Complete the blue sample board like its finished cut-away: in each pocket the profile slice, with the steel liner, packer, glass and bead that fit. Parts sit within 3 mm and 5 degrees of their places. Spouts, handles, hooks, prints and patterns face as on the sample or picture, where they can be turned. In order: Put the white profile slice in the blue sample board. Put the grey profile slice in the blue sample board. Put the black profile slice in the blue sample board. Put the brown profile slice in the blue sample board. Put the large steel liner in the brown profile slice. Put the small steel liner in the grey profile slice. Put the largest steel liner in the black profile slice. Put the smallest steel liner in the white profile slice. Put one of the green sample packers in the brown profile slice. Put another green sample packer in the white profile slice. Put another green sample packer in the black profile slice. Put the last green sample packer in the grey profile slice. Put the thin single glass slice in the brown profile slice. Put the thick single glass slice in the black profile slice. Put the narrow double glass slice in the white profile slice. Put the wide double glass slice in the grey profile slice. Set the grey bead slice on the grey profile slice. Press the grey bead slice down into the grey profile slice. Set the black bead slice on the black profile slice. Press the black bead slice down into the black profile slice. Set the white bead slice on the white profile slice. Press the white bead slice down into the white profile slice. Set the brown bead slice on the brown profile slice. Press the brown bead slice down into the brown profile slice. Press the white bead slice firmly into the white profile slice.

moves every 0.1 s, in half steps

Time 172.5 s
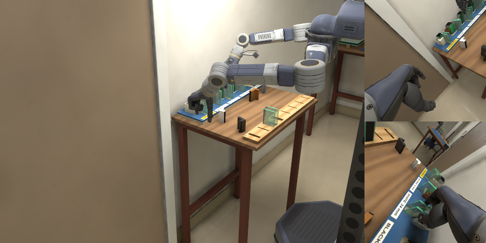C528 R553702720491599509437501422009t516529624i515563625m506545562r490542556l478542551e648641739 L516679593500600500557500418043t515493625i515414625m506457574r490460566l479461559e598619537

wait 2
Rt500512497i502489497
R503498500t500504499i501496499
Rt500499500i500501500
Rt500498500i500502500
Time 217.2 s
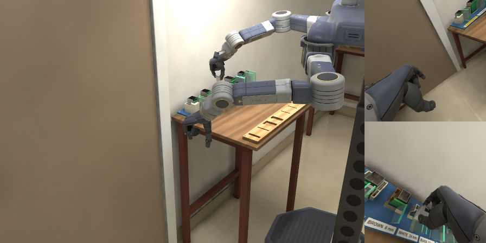C528 R540686711511599511429500570014t515526624i515566625m506545563r490543556l478541551e619624730 L510679545500600500572500431043t515493625i515414625m506457574r490460566l479461559e602619507

R504520507503486497500
R503512503500492500500
hold
hold
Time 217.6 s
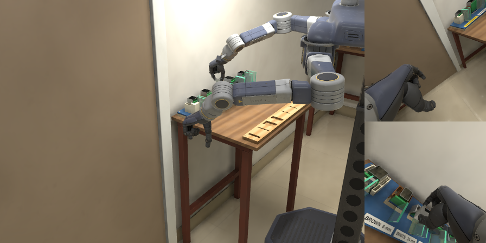C528 R540689712512598513424500565014t515526624i515566625m506545563r490543556l478541551e621626731 L510679545500600500572500431043t515493625i515414625m506457574r490460566l479461559e602619507

R503498500501500501500
hold
hold
R504512504503498497500
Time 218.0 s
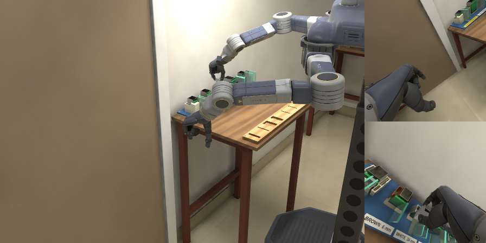C528 R540689712511598514424500565014t515526624i515566625m506545563r490543556l478541551e621626731 L510679545500600500572500431043t515493625i515414625m506457574r490460566l479461559e602619507

R504524507506494495500
R504524507504496496500
R504518504
R504512502
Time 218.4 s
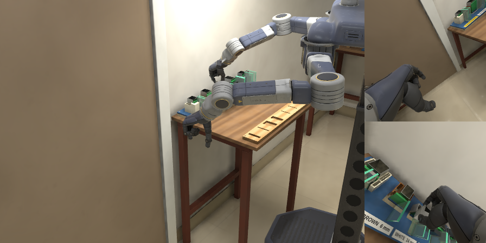C528 R540694713514598517422500563014t515526624i515566625m506545563r490543556l478541551e620628730 L510679545500600500572500431043t515493625i515414625m506457574r490460566l479461559e602619507

R504506502
R503502500
R501500499
R499500496
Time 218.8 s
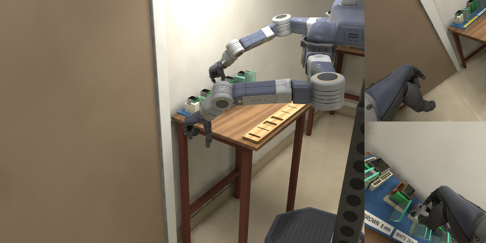C528 R540695713513598517422500563014t515526624i515566625m506545563r490543556l478541551e620629730 L510679545500600500572500431043t515493625i515414625m506457574r490460566l479461559e602619507

R499500499499500501500
R507498507490500509500e520500517
R513496515479500519500e549504537
R519496518473500521500
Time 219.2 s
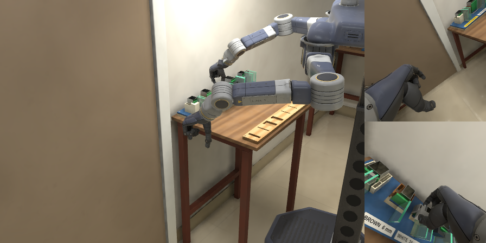C528 R540695714507599509422499563014t515526624i515566625m506545563r490543556l478541551e625629733 L510679545500600500572500431043t515493625i515414625m506457574r490460566l479461559e602619507

R520496520473500521500
R517500519475500523500
R515506519476500521500
R509510513484500512500
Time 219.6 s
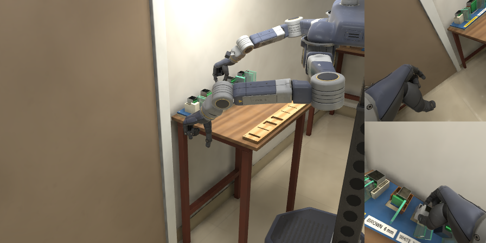C528 R543695717490599490422499563014t516526624i515566625m506545563r490543556l478541551e639635740 L511679545500600500572500431043t515493625i515414625m506457574r490460566l479461559e602619507

R504514507
R503514503
Rt500518495
hold
